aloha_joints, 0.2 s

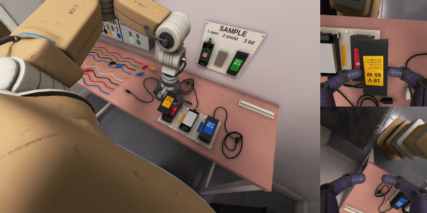R joints 135 36 -112 132 -70 30 55, 291 -235 206, 0 0 -100, -64 77 0, 27, tips 0 -22 130, 0 21 130. L joints 107 35 -116 114 -70 6 92, 356 259 66, 0 1 -100, -27 96 1, 43, tips 0 31 130, 0 -28 131. Torso joints 601. Base. Head 42 54. Camera 71 49 524, 43 39 -81, 67 -74 0
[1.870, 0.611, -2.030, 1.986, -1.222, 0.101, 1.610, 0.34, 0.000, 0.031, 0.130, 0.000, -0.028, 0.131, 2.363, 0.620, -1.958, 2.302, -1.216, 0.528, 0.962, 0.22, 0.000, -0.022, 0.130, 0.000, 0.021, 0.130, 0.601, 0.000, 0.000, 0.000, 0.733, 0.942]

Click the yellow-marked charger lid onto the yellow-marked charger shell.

[1.847, 0.437, -2.002, 1.895, -1.194, 0.131, 1.651, 0.22, 0.000, 0.026, 0.129, 0.000, -0.018, 0.127, 2.361, 0.622, -1.959, 2.303, -1.215, 0.526, 0.962, 0.21, 0.000, -0.022, 0.130, 0.000, 0.021, 0.130, 0.602, 0.000, 0.000, 0.000, 0.733, 0.942]
